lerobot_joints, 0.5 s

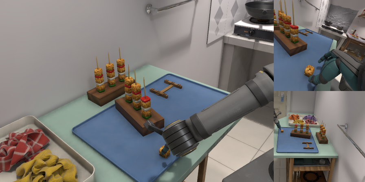R joints -105 19 -36 110 -32 75 166, 294 287 55, 45 13 -88, 28 -96 0, 32, tips 13 8 104, 13 70 106, 6 37 62. Torso joints 384. Base. Camera -141 634 578, 75 -42 -51, -51 -86 -5
{"j1.pos": -105.3, "j2.pos": 18.7, "j3.pos": -36.3, "j4.pos": 110.0, "j5.pos": -31.9, "j6.pos": 75.3, "j7.pos": 165.9, "grip.pos": 40, "thumb_x.pos": 13.0, "thumb_y.pos": 8.5, "thumb_z.pos": 104.5, "index_x.pos": 12.8, "index_y.pos": 69.7, "index_z.pos": 105.8, "middle_x.pos": 5.5, "middle_y.pos": 36.5, "middle_z.pos": 62.3, "t1.pos": 383.6, "forward.pos": 0.0, "left.pos": 0.0, "turn_left.pos": 0.0}

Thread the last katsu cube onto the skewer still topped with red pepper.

{"j1.pos": -103.4, "j2.pos": 20.5, "j3.pos": -36.0, "j4.pos": 114.2, "j5.pos": -35.9, "j6.pos": 64.5, "j7.pos": 163.8, "grip.pos": 25, "thumb_x.pos": 13.1, "thumb_y.pos": 16.9, "thumb_z.pos": 104.5, "index_x.pos": 12.8, "index_y.pos": 60.5, "index_z.pos": 105.8, "middle_x.pos": 4.7, "middle_y.pos": 37.1, "middle_z.pos": 61.8, "t1.pos": 383.7, "forward.pos": 0.1, "left.pos": -0.2, "turn_left.pos": 0.0}
